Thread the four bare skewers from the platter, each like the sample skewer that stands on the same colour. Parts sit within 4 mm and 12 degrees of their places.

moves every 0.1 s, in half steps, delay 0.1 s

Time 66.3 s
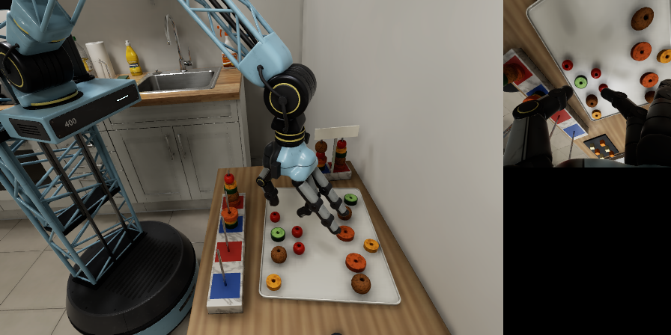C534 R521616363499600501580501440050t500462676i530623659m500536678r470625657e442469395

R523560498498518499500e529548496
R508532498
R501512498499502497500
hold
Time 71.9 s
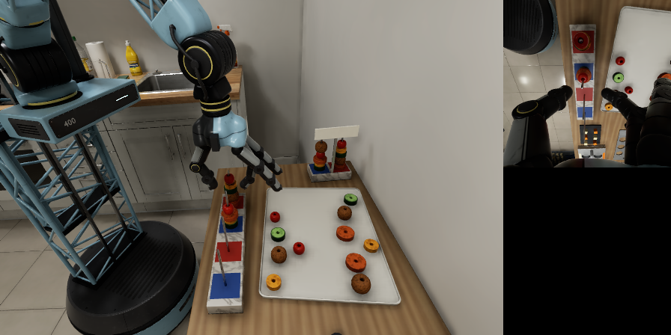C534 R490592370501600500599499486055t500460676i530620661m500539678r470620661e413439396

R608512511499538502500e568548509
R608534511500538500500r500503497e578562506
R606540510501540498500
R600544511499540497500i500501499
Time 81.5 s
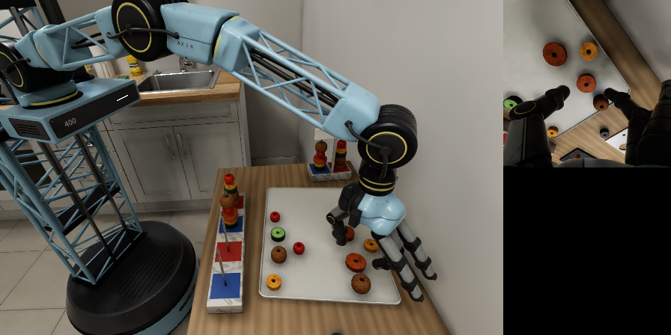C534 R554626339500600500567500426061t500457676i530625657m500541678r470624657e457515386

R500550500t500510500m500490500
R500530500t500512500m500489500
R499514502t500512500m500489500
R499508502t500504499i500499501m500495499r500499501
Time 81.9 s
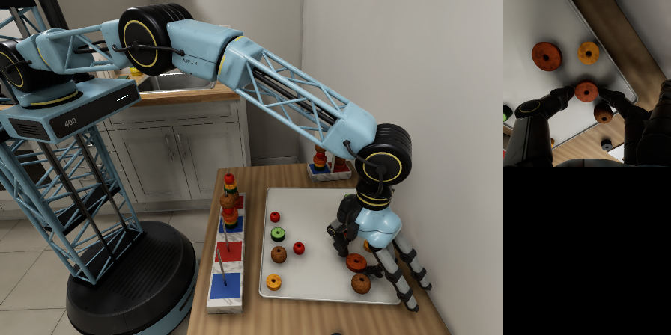C534 R554633339501600500567500426040t500468677i530625657m500531679r470624657e458520386

Rt500504498i500494505m500490497r500494505
R499506502t500506498i500493506m500487496r500493506
R497490501500498500500i500492506r500492506
R493468500500494500500t500507498i500492506m500487497r500492506
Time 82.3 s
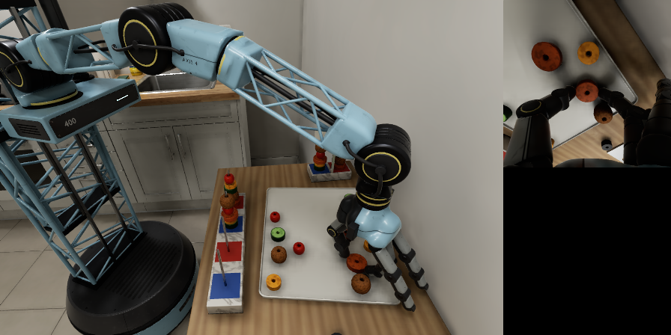C534 R554632339500600500567500426039t500467676i530618663m500530678r470618663e458519386

R477442502500488500500t500508498i500492506m500488497r500492506
R461426505500482500500i500492505r500492505
R445426507500476500500i500492505r500492505
R433432506502474501500i500492505r500492505
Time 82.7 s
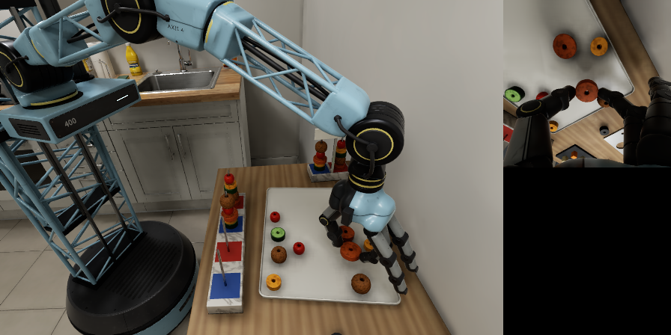C534 R545617340501600500578499437039t500467676i530607670m500529678r470607670e453499386

R422436506501474503500i500492505r500492505
R413438507501470503500i500492504r500492504e440392489
R407442510502468501500
R401448509502468501500i500495502r500496502
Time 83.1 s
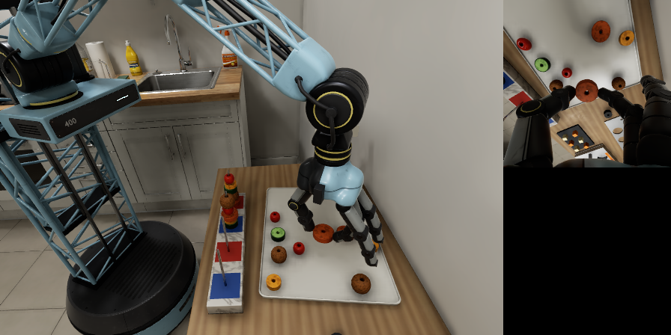C534 R529606342501600500588499453039t500467676i530598675m500529678r470598675e441475384

R398452509501468503500i500496502r500496502
R399456512501466503500
R397462511502468504500
R394470509502470504500
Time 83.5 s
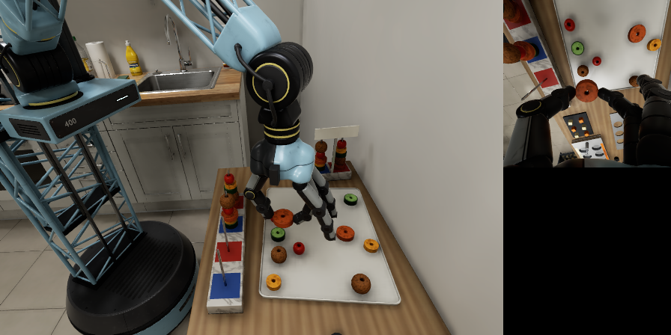C534 R508597344501600500597499476039t500467676i530595676m500529678r470595676e425456384

R392476510502470501500
R394484511502472501500
R406492507501478503500
R433500506501484503500
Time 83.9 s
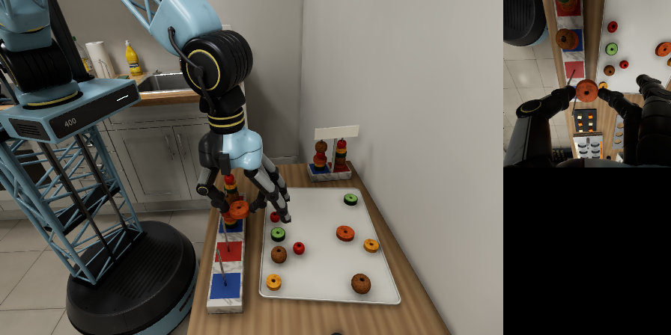C534 R486594346501600499600499496039t500467676i530594677m500529678r470594677e411444384

R463502505502490501500
R484502499
hold
hold
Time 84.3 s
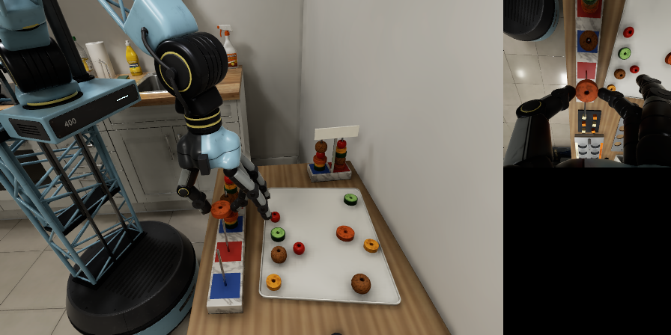C534 R481594347501600500600499501039t500467676i530594677m500529678r470594677e408443383

R502500501501500503500
hold
hold
R498502499
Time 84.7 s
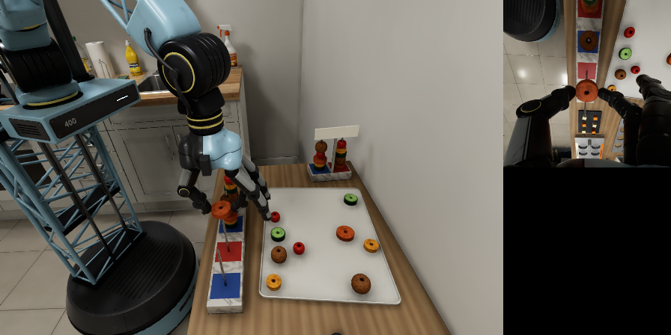C534 R481594347500600500600500501039t500467676i530594677m500529678r470594677e409443383

R497508501
R497518501
R500528500
R500550500
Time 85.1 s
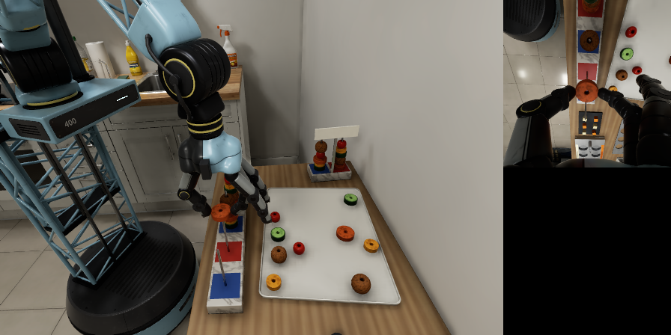C534 R481598347499600500600501501039t500467676i530594677m500529678r470594677e410445382

R500574500
R500594500
R500600500
R499588502
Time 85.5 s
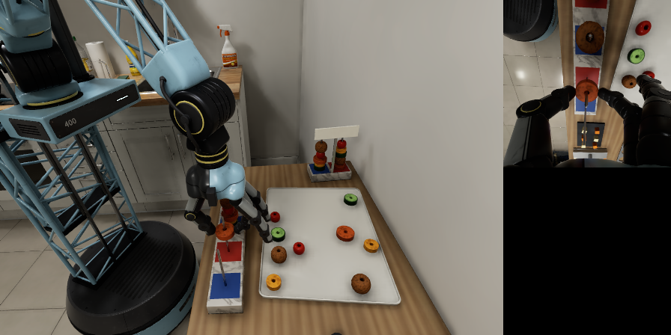C534 R481616347499600501600501501039t500467676i530594677m500529678r470594677e419455377

R499568502
R500536500
R500512500
hold
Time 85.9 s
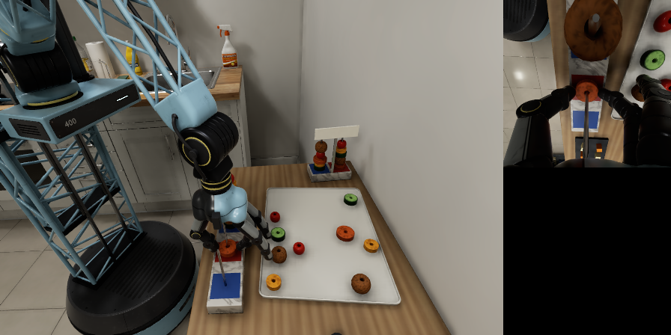C534 R481626347499600501600501501039t500467676i530594677m500529678r470594677e423461375

hold
R500504500t500506499m500491498
R498506499t500502499m500497499
R498506499t500499500m500501500
